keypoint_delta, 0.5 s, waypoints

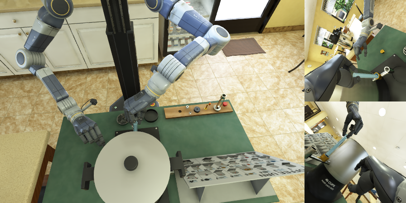R -219 622 242, 48 61 -63, 53 -77 -34, 30, tips 15 15 124, 15 78 125, 7 44 74, -10 40 66, -21 39 59. L -72 523 288, -6 93 -36, 97 13 19, 3, tips 15 -34 125, 16 -60 126, 7 -44 68, -10 -42 60, -21 -40 54. Base. Camera 807, -1 81 59, 100 2 0

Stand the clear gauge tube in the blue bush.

R500500500503497498498504501t500501500i500500500m500500500r500500500l500500499 L525508506472496493481493495t501495499i500505498m500500500r500500500l500500500 B500500500
